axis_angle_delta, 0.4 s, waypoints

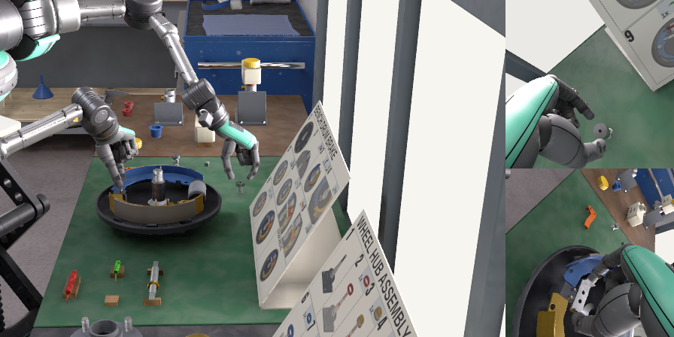R 409 57 117, 23 11 -97, -48 88 -1, 26, tips 15 19 124, 15 75 125, 6 45 62, -10 42 56, -22 41 51. L 562 334 48, -1 -1 -100, -88 -48 2, 16, tips 15 -25 124, 15 -69 125, 6 -43 74, -10 -40 66, -22 -39 60. Base. Camera 1338 -1214 800, -40 83 -39, 90 44 2

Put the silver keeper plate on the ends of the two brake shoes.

right position: -0.5 0.7 -1.1; rotation: 0.72 -0.14 0.68 0.3; gripper: 1.0; thumb: 0.0 1.2 -0.2; index: 0.1 -1.1 -0.2; middle: 0.0 0.0 0.0; ring: 0.0 0.0 0.0; little: 0.1 -0.1 0.0
left position: 0.0 -0.1 0.0; gripper: 1.7; thumb: 0.0 0.1 0.0; index: 0.0 0.0 0.0; middle: 0.0 0.0 0.0; ring: 0.0 0.0 -0.1; little: 0.0 0.1 -0.1
base: 0.0 0.0 0.0
